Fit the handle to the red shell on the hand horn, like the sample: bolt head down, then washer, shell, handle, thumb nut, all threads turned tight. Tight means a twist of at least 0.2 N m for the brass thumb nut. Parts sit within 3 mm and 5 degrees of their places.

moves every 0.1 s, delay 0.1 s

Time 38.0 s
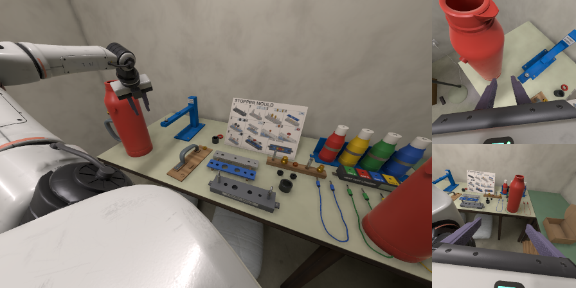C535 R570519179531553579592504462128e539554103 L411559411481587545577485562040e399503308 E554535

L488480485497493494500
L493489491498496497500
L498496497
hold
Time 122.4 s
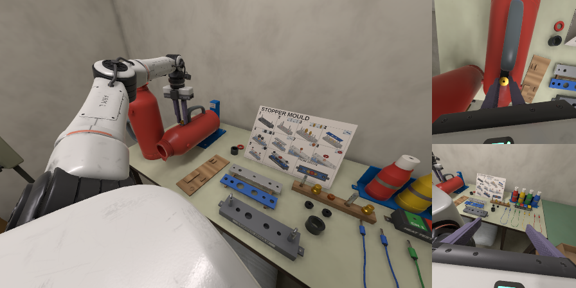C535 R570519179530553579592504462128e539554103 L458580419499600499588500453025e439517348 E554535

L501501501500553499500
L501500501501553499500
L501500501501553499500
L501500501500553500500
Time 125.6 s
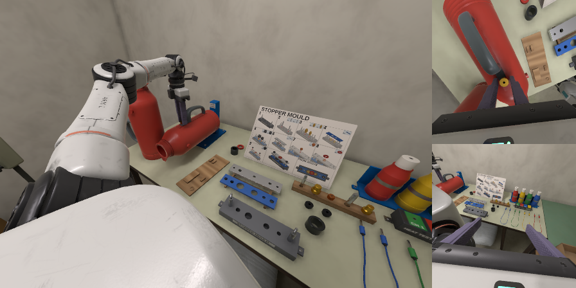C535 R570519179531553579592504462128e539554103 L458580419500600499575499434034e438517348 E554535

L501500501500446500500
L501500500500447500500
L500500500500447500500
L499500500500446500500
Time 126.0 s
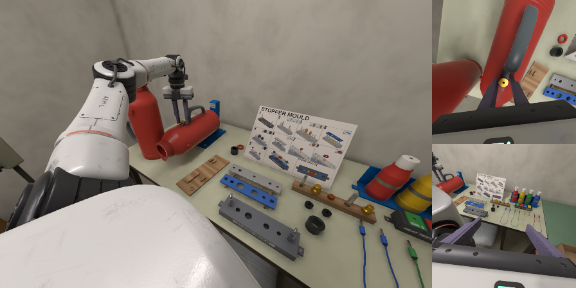C535 R570519179530553579592504462128e539554103 L458580420500600499600500500034e439516347 E554535

L500500500500446500500e500500501
L500500500500447501500
L500500500500447501500
L500500500500446500500
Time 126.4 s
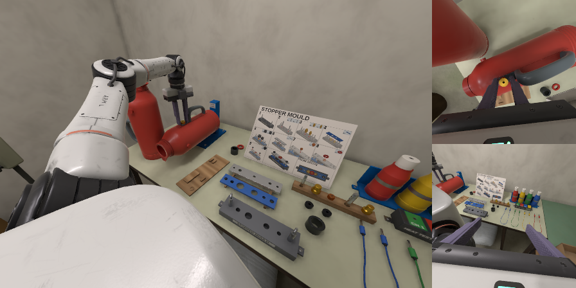C535 R570519179531553579592504462128e539554103 L458580420500600500560500580034e439515347 E554535

L500500500500446500500
L500500500500447500500e500500500
L500499500500447500500
L500500499500446500500
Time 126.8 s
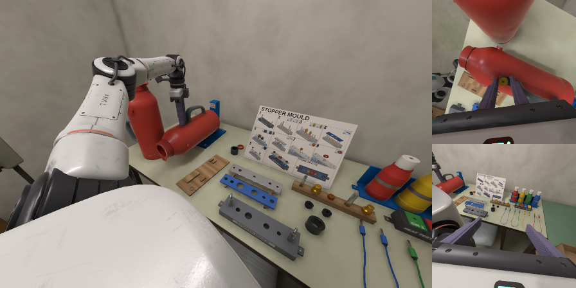C535 R570519179531553579592504462128e539554103 L458580420500600500483500599034e439514347 E554535

L500500500500446500500
L500500500500448500500
L500500500500458500500
L500500500500470500466
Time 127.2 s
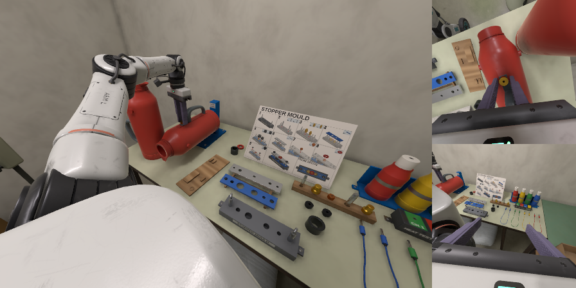C535 R570519179531553579592504462128e539554103 L458580420500600500420500560034e440513347 E554535

hold
L500500500499502500500e500504500
L500500500499517499500
L500501500500529499500
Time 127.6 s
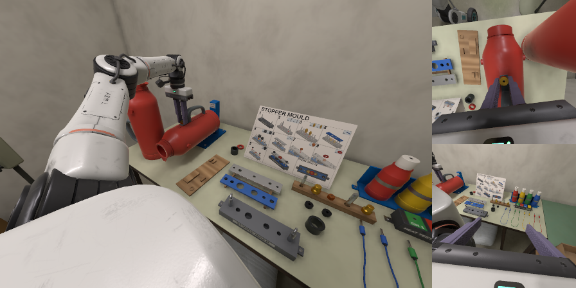C535 R570519179530553579592504462128e539554103 L458580420500600499417500555025e440513347 E554535

L500501500501541500500
L500501500500550500500
L500501500500553500500
L499501501500553500500
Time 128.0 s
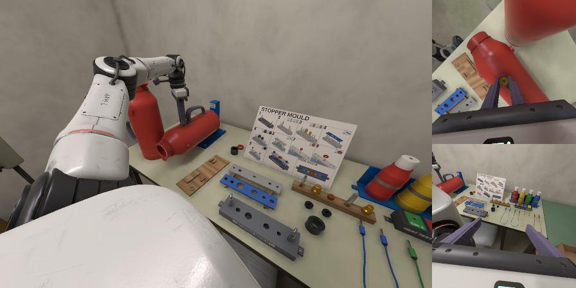C535 R570519179530553579592504462128e539554103 L458580420500600499468501595024e440514347 E554535

L499501501501554500500
L499501501501554500500
L500501501501554500500e498504502
L500501502501554500500
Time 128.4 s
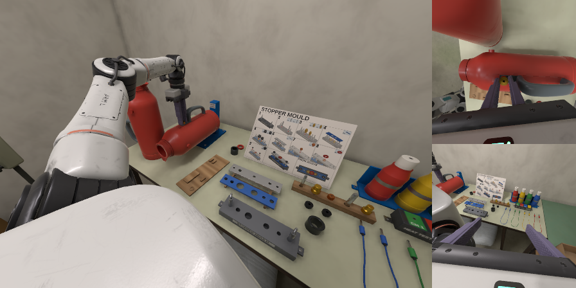C535 R570519179531553579592504462128e539554103 L458580419500600499548501588024e439515347 E554535

L500501502501554500500
L500501502501554500500
L500501502501554499500
L500501502500554499500
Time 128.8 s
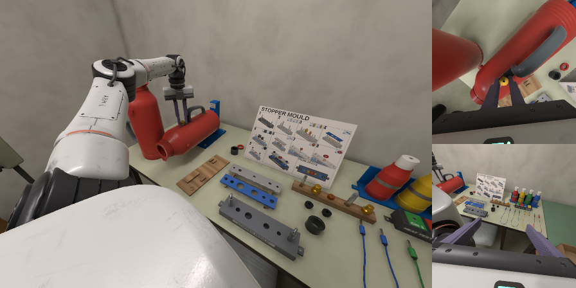C535 R570519179530553579592504462128e539554103 L458580419500600499599500514024e439516347 E554535

L501501502500554499500e499505500
L501501502501554500500
L501501502501554499500
L502501502500554499500
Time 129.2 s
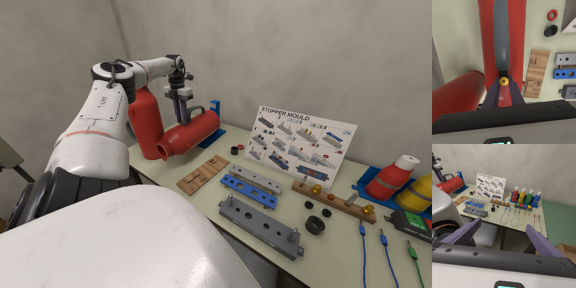C535 R570519179530553579592504462128e539554103 L458580419500600499578500437024e438517348 E554535

L502501502500554499500
L502501502500553499500
L502501502500545499500
L503501501501536499500
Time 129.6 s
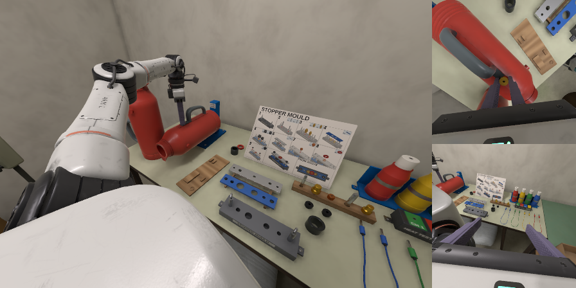C535 R570519179531553579592504462128e539554103 L458580420500600499514499401024e439517348 E554535

L503501501501531499500
L503501501500530499500
L502501501500531499500
L502501501500531500500e500504501
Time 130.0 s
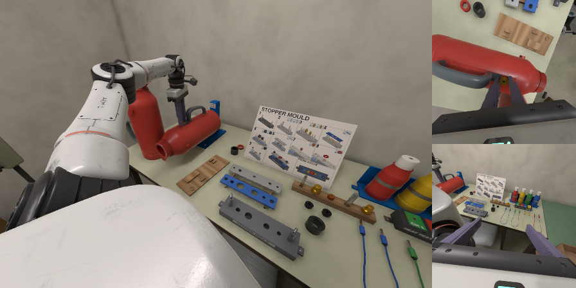C535 R570519179531553579592504462128e539554103 L458580420500600500469500405025e438517348 E554535

L502501501500531500500
L501501501500531499500
L501501501500530499500
L501501501500530500500
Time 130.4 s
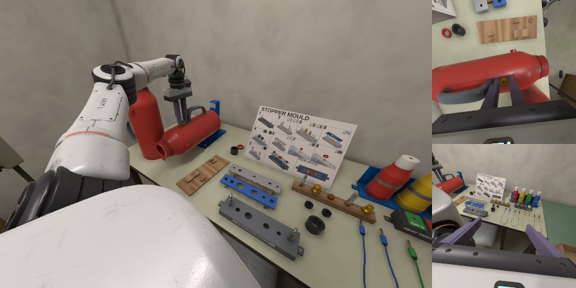C535 R570519179531553579592504462128e539554103 L458580420500600499430500428025e438518348 E554535

L501500501500531500500
L501500501501531500500
L501501501501531500500
L501501501500529500500
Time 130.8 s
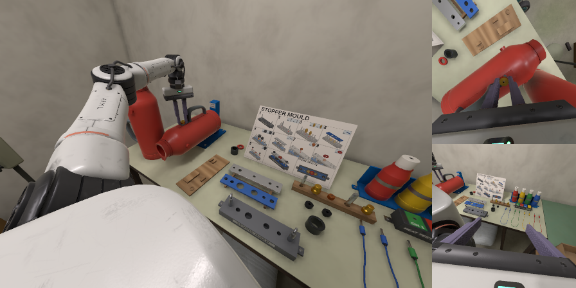C535 R570519179531553579592504462128e539554103 L458580420500600500406500466024e438518348 E554535

L501501501500518500500
L501501500500507500500
hold
L501501500
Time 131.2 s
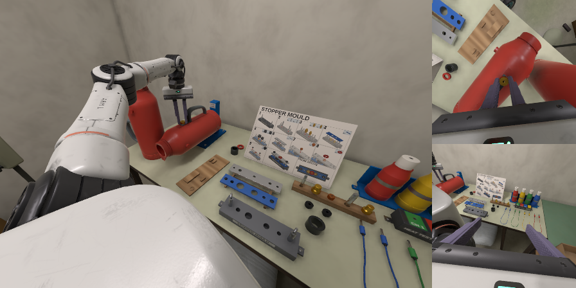C535 R570519179530553579592504462128e539554103 L458580420500600500402500481025e438518348 E554535

L501501500500503500500
L501501500500515500500
L501501500500526499500
L501501501500520499500
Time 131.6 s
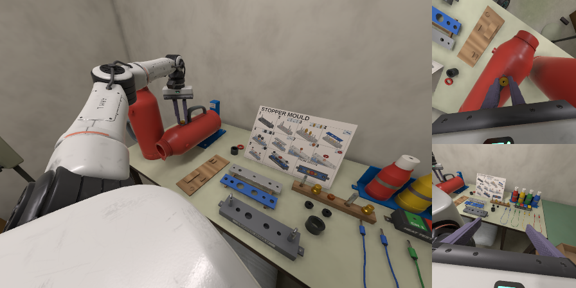C535 R570519179531553579592504462128e539554103 L458580420500600500400500502025e438518348 E554535

hold
hold
L501500500500500500500
hold
L501500500500496500500
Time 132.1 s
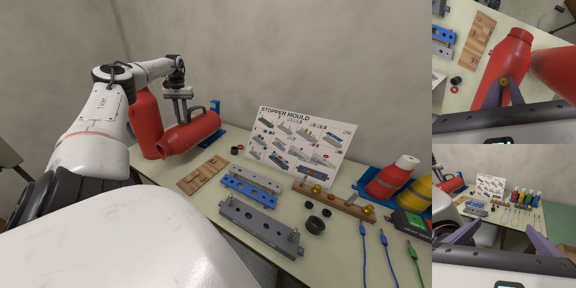C535 R570519179531553579592504462128e539554103 L458580420500600500400500508024e438518348 E554535

L501500500500493500500
L501500500500495500500
hold
hold
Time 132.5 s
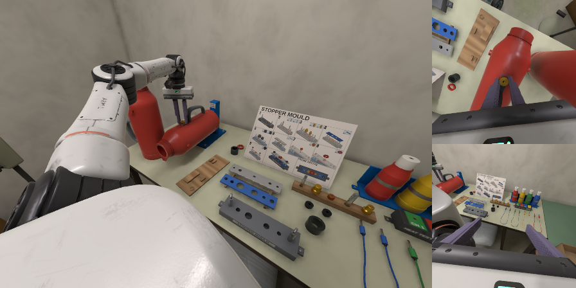C535 R570519179531553579592504462128e539554103 L458580420499600500400499501024e438518348 E554535

L501500500500500499510
hold
hold
hold
hold
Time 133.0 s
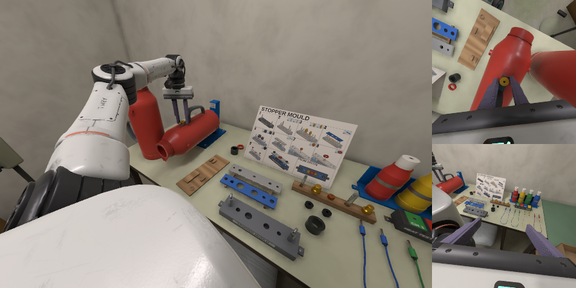C535 R570519179530553579592504462128e539554103 L458580420500600500400500501034e438518348 E554535

hold
L499496500
L499487500
L501479498
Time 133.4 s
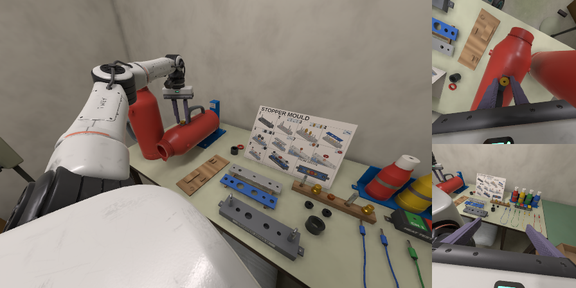C535 R570519179530553579592504462128e539554103 L458579420500600500400500501034e438517348 E554535

L504476495501500501500e498494498
L509477488502500502526e488497495
L515480479504500503500
L520484472505500504500
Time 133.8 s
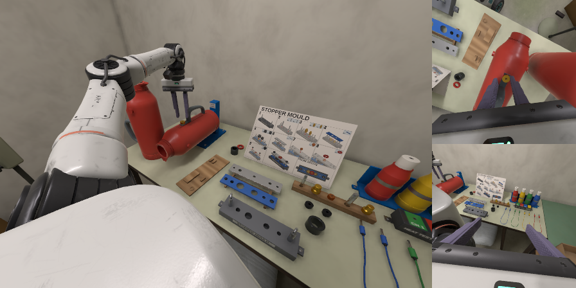C535 R570519179531553579592504462128e539554103 L461568416498600502400498501034e433515345 E554535

L525489466506500504500
L526493464506500505500
L525494465505500505500
L521496471504500503500
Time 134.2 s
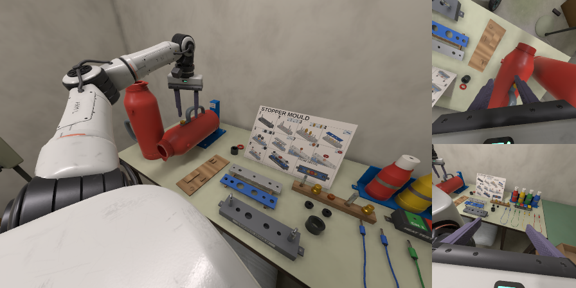C535 R570519179531553579592504462128e539554103 L472563401491599513400491501060e426518343 E554535

L516497478502500502500
L509499486501500502500
L504500494
hold
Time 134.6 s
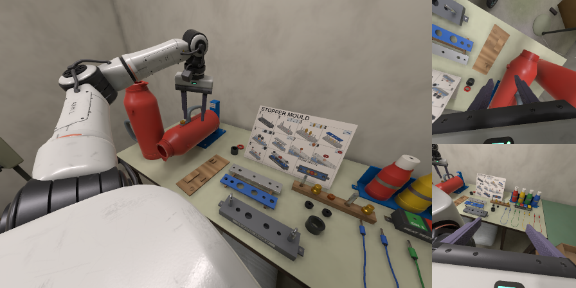C535 R570519179530553579592504462128e539554103 L478562393487598517401487500060e426518342 E554535

hold
hold
hold
hold
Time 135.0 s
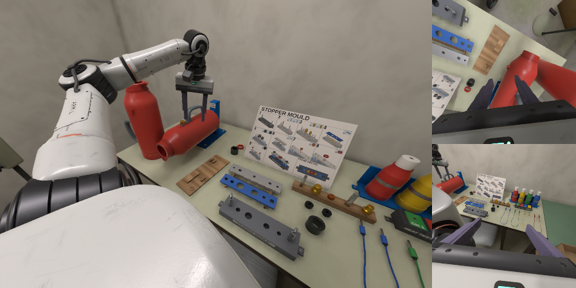C535 R570519179530553579592504462128e539554103 L478562393488598517401487500060e426517342 E554535

hold
hold
hold
hold
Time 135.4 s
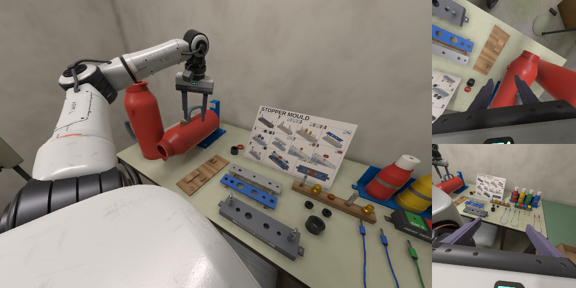C535 R570519179531553579592504462128e539554103 L478562393488598517401487500060e426517342 E554535

hold
hold
hold
hold
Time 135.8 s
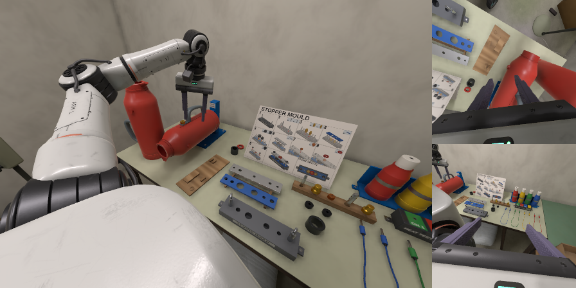C535 R570519179531553579592504462128e539554103 L478562393488598517401487501060e426517342 E554535

done
